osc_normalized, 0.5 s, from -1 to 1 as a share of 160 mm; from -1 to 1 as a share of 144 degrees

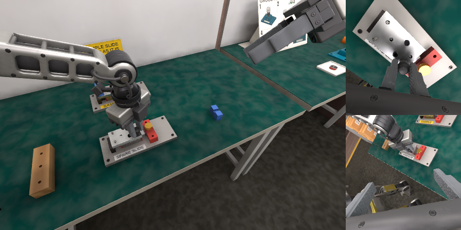R 387 -179 1152, 6 74 -67, 84 -40 -36, 110. L 437 74 894, 0 0 -100, 78 -62 0, 21. Base. Camera 120 -8 1286, 68 -7 -73, -10 -100 0

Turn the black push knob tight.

[0.000, 0.000, 0.000, 0.000, 0.000, 0.000, -1.00, 0.002, 0.000, -0.001, -0.001, 0.000, -0.429, 1.00, 0.000, 0.000, 0.000]
